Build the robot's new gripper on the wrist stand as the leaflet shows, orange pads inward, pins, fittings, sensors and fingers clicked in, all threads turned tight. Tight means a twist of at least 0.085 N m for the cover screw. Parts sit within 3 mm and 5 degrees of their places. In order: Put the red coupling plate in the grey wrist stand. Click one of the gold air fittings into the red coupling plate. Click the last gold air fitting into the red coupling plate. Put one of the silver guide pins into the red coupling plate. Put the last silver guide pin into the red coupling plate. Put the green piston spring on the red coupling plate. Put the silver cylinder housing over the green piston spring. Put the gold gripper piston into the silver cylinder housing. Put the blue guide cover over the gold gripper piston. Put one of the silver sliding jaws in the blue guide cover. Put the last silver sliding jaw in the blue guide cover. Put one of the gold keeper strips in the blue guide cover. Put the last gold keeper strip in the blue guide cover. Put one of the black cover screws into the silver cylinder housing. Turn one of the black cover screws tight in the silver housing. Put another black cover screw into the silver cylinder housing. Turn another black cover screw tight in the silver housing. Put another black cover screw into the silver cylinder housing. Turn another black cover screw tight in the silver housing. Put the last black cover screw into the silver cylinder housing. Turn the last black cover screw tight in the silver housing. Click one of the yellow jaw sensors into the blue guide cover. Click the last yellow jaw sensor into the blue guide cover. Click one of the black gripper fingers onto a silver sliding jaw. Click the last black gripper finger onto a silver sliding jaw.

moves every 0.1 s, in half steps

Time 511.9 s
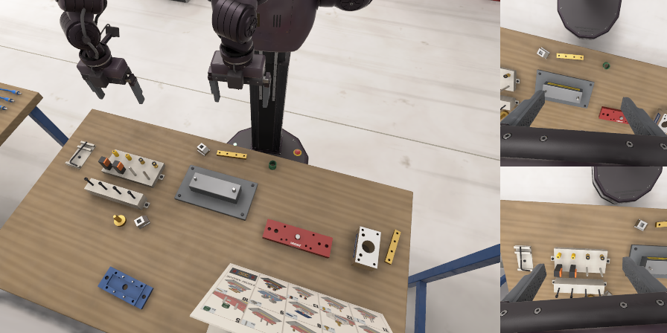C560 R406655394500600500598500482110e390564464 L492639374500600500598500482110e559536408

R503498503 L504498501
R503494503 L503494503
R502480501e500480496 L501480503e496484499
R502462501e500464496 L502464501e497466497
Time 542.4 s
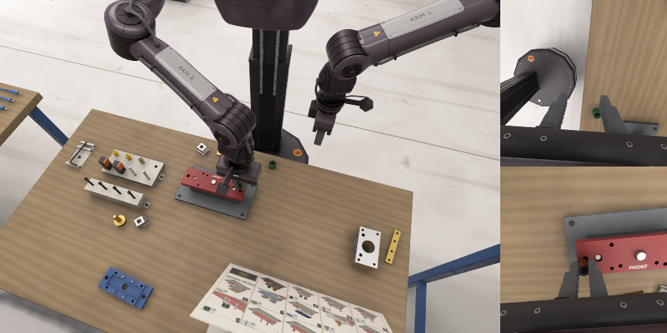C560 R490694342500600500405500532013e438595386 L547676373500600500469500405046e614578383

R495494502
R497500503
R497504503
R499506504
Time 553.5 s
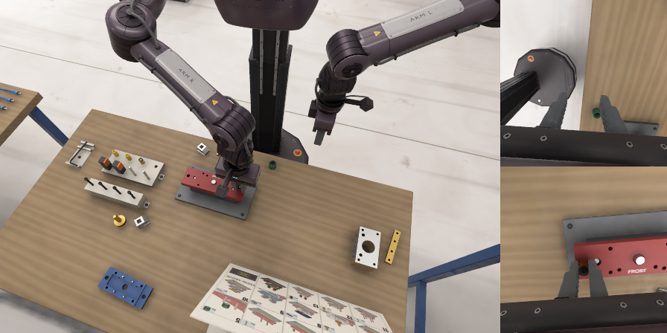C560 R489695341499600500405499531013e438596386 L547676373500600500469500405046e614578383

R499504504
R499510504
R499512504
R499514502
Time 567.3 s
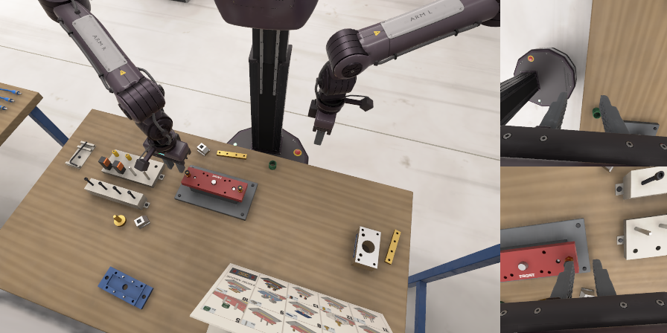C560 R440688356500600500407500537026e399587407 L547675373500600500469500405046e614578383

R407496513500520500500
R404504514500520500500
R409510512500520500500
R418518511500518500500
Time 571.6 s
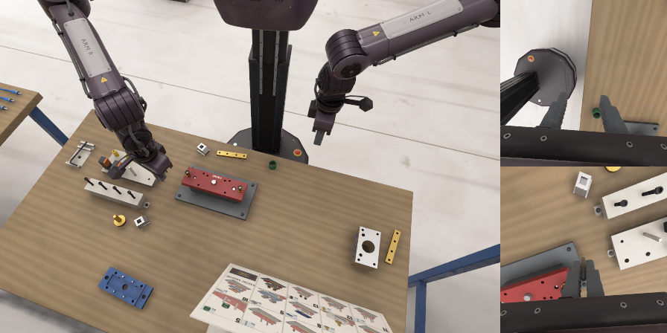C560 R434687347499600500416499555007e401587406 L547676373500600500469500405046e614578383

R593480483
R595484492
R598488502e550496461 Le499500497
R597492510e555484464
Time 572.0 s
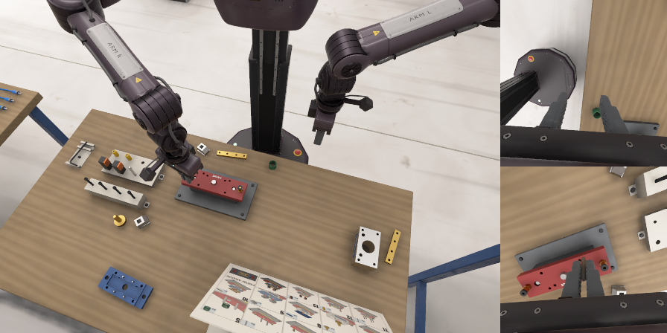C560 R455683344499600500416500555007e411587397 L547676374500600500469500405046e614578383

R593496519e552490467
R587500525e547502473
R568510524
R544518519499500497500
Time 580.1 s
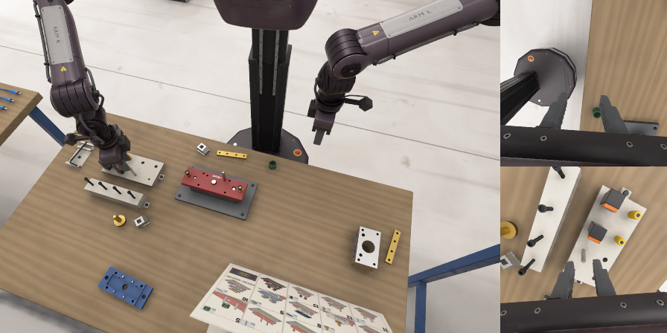C560 R401694363500600500480500598026e386588426 L547676374500600500469500405046e614578383

R501514503
R504530501e510508480
R504540501
R502542501
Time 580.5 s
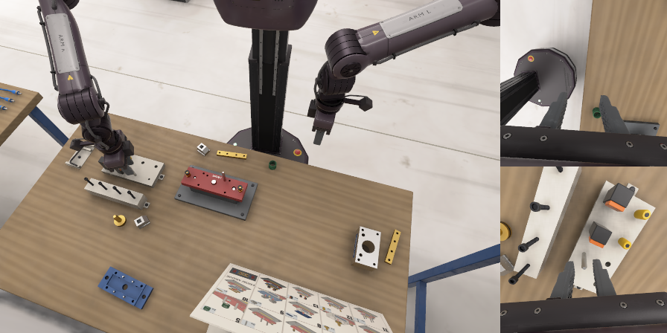C560 R401700362500600500480500598026e388590424 L547676374500600500469500405046e614578383

R500536504
R501526503
R501512503
R501502503
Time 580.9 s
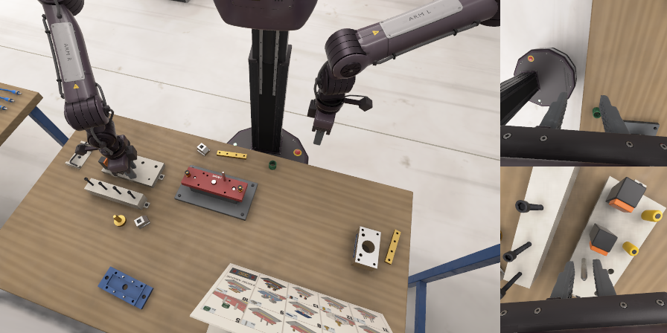C560 R401706362500600500480500598026e389593422 L547676374500600500469500405046e614578383

hold
R501498503500500500474
hold
hold
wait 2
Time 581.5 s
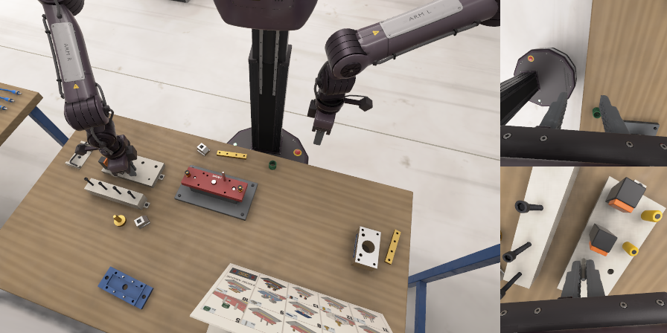C560 R401706363500600500480500598007e389593422 L547676374500600500469500405046e614578383

hold
hold
hold
R501480503
R502460501
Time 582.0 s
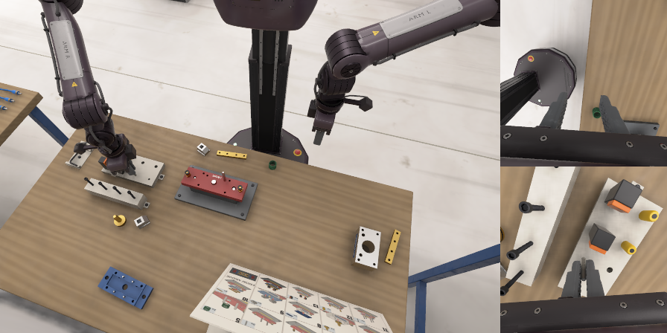C560 R401703363500600500480500598007e388592423 L547676373500600500469500405046e614578383

R508446501500502500500
R519438501500504500500
R545438496500510500500
R572442492500518500500
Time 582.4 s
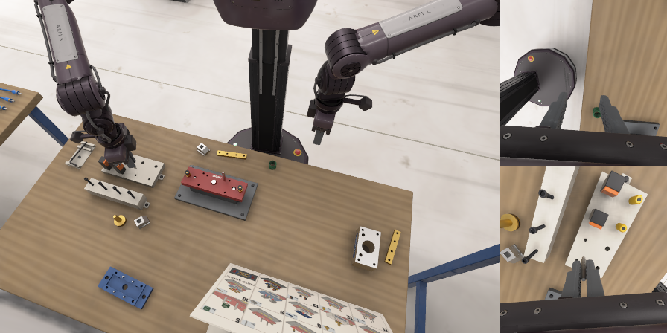C560 R408691362500600500486500599007e387588425 L547675374500600500469500405046e614578383

R591452488500522500500e518484464 Le496500499
R599464487500522500500
R601474488502524501500
R603480489500524500500
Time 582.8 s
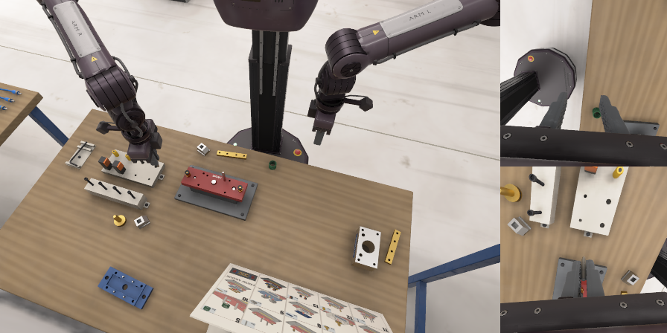C560 R430683359500600500504500600007e391585417 L547676373500600500469500405046e614578383

R603486489500524500500
R603492489500524500500
R604498487500524500500e556510438
R599504489500524500500e561510444
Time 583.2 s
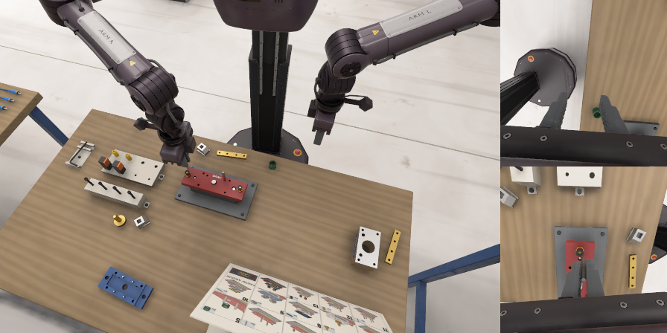C560 R453682356499600500522500597007e402587405 L547676374500600500469500405046e614578383

R581512491498520499500e552514456 Le499500497
R558522495499514497500
R526524499501508498500
R506520500
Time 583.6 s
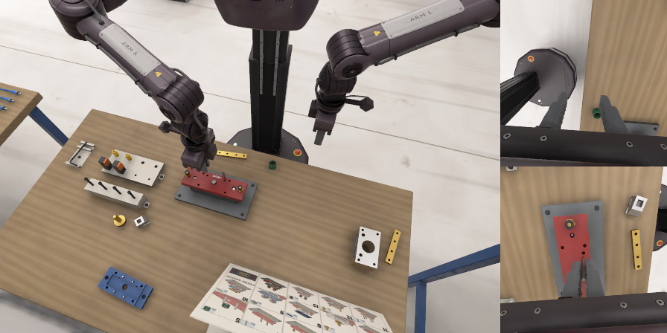C560 R464687354500600500532500595007e410591398 L547676373500600500469500405046e614578383

hold
R499504504
hold
hold
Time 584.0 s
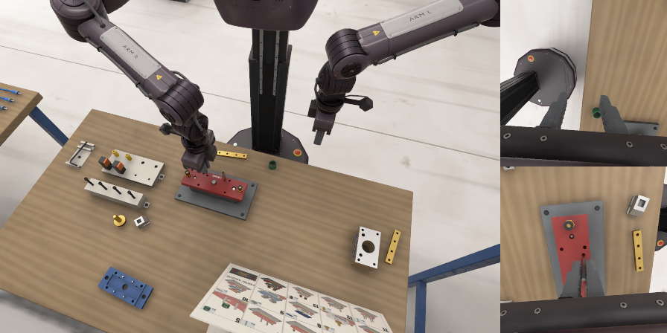C560 R464688354500600500531500595007e411592398 L547676374500600500469500405046e614578383

hold
hold
R497498503
hold
hold
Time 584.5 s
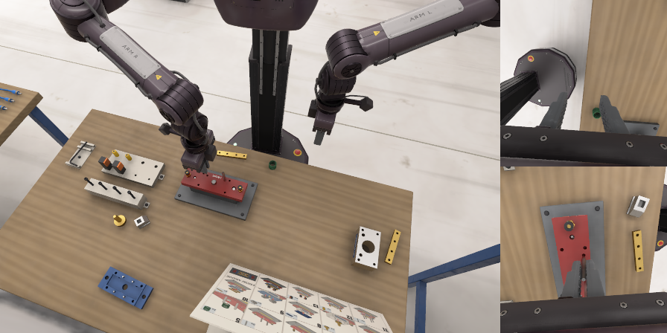C560 R463688354500600500531500595007e410592398 L547676373500600500469500405046e614578383

hold
R499506502
R501512503
R500512504
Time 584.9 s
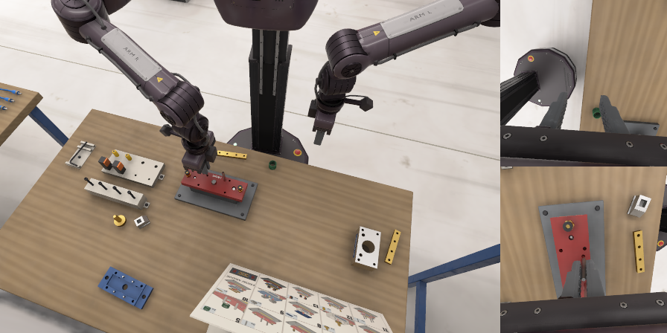C560 R464690355500600501531499595007e411592398 L547676374500600500469500405046e614578383

R499510504
R497510501
R499508502
hold
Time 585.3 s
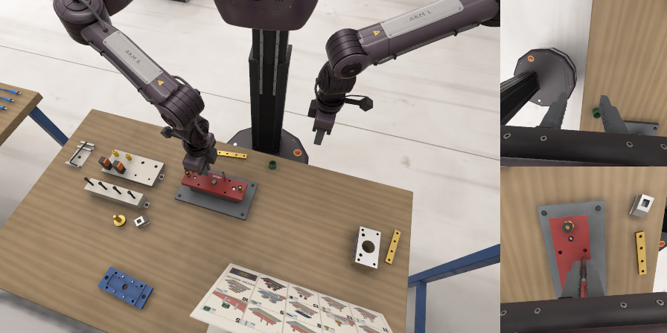C560 R463692355500600500531500595007e411593398 L547676374500600500469500405046e614578383

hold
R499508504
R499516504
R499520504
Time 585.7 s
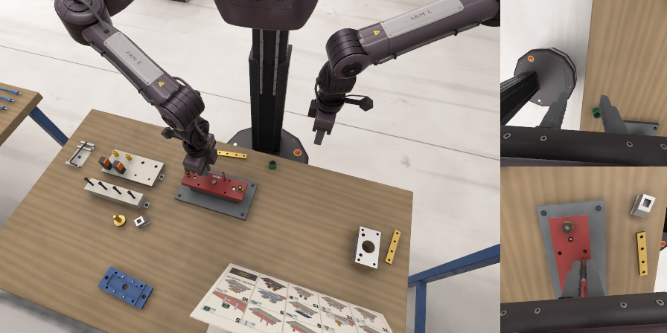C560 R463693355500600500531500595007e411594398 L547676374500600500469500405046e614578383

R499522504
R499518504500500500500
hold
hold
R499504504
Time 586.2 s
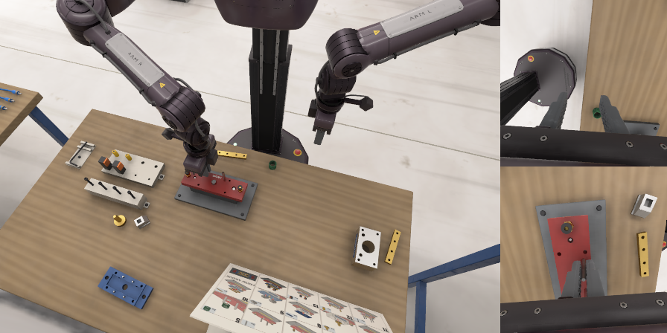C560 R463694355500600500531500595007e412595398 L547676374500600500469500405046e614578383

R499498504
R499496504
hold
hold
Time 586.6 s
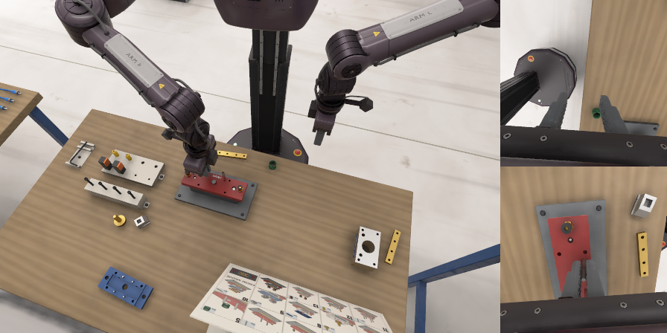C560 R463694354500600500531500595007e411595398 L547676373500600500469500405046e614578383

R499496504499500502513
hold
R499496502500500500500
hold
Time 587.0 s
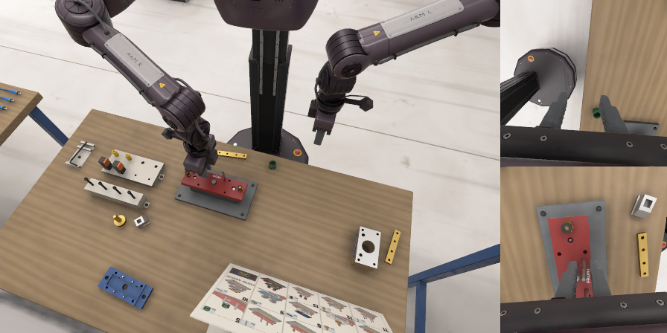C560 R463693355500600500531500595020e411594398 L547676373500600500469500405046e614578383

hold
hold
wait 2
R499480502
R499460504
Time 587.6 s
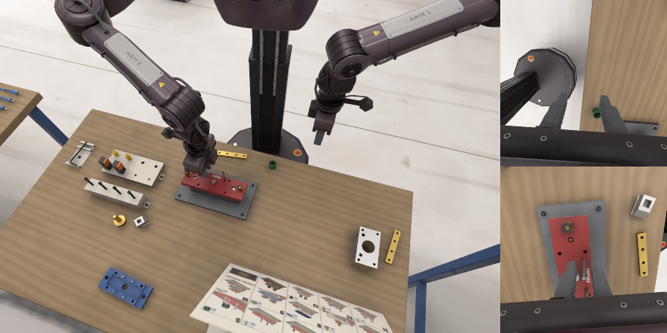C560 R463692354500600500531500595020e411594398 L547676373500600500469500405046e614578383

R499444504e496464499
R501438503e501446496
R501444503e506442496
R499460502e503454499
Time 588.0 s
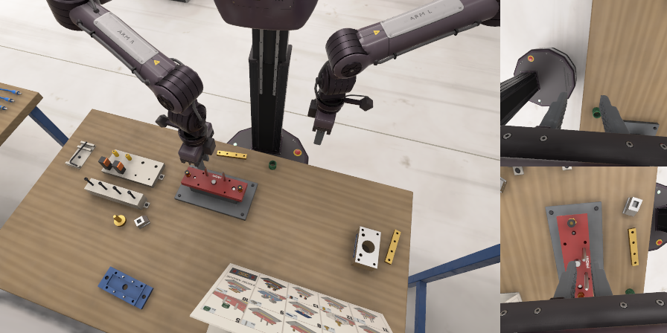C560 R463679354500600500531500595020e410583398 L547675373500600500469500405046e614578383

R499480504e505478498
R499492502
hold
hold
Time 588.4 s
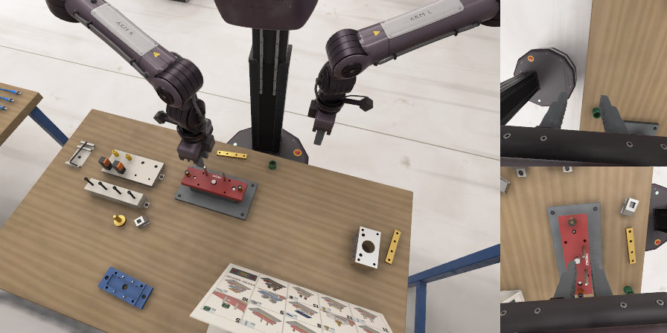C560 R463677355500600500531500595020e410580398 L547676373500600500469500405046e614578383

hold
B505495505
B515485513
B525475522
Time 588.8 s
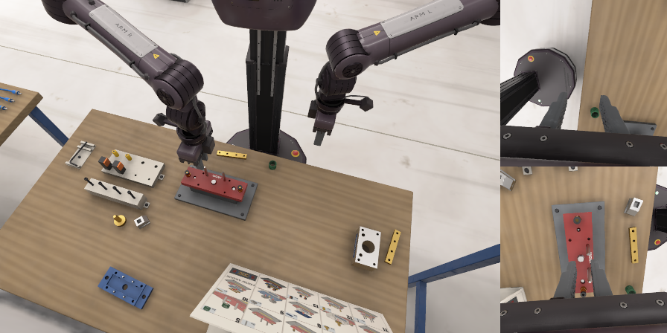C560 R463676351499600499528501596020e408580394 L546675372500600500472500404046e612578382

B533468528
B539463532
R496500500 B541461534
B540461535
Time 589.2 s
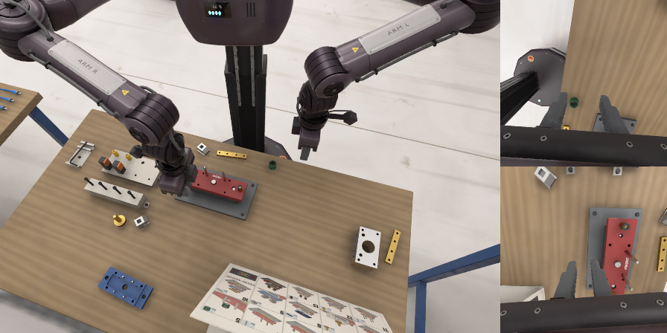C560 R453677330500600500519500598020e398580371 L534676360500600500481500402046e601578378

B537465532
B531471527
B522479519
B512488511
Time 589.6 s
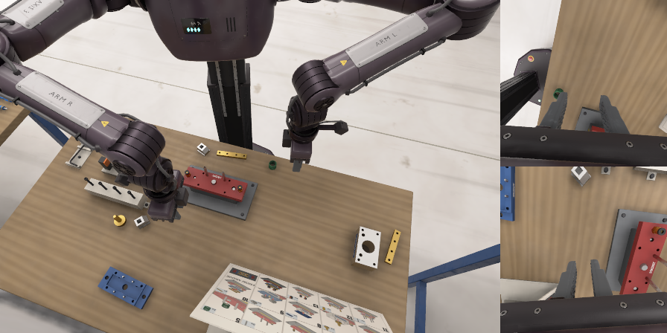C560 R450677316500600500512500599020e390580350 L528676352500600500489500401046e593578375

hold
hold
hold
hold
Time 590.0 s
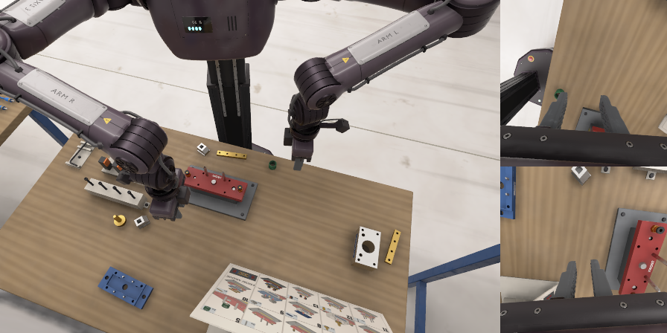C560 R451676317499600500511501599020e390580348 L530675353500600500489500401046e593578375

hold
hold
hold
hold
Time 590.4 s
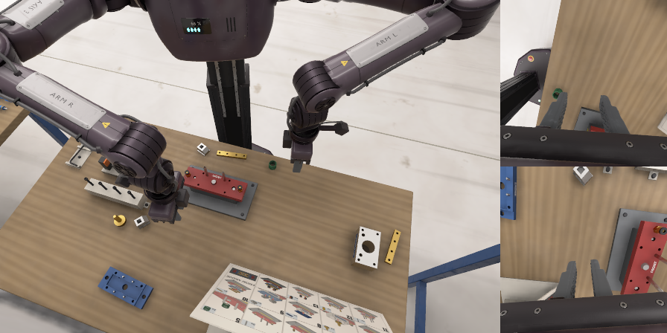C560 R451677316500600500511500599020e390580348 L529676352500600500489500401046e593578375

hold
hold
R486488503500502500500e494484504 L491500512500504500500
R467480507500504500508e480472512 L480504524500508500500
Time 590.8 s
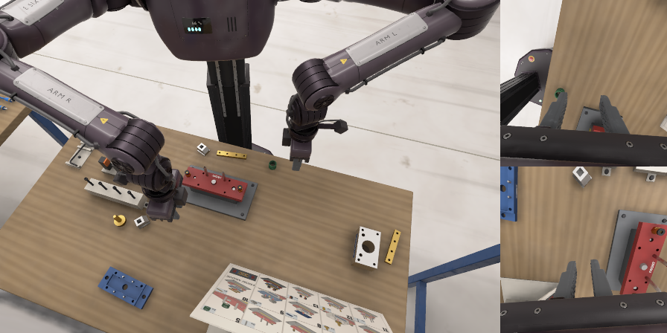C560 R449675317499600500512500599020e389579349 L528676354500600500487500401046e592578375

R440482511500506500500e458474524 L467524541500512500500
R417488515500508500514 L459548555500516500500
R407496517500510500500 L456564558500516500500
R405502517500510500511 L457572554498516499500
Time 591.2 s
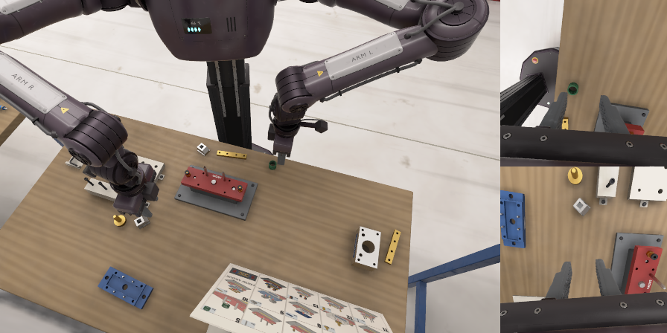C560 R431674320500600500519500598036e377575357 L519687365500600500476500403046e586584367

R406506515500510500500 L467582545500514500500
R406510515500510500500e445504552 L476582534500510500500e462552472
R407514517500510500500e452506550 L488566521499506502500e474538485
R410518516500510500500e457510550 L496546511
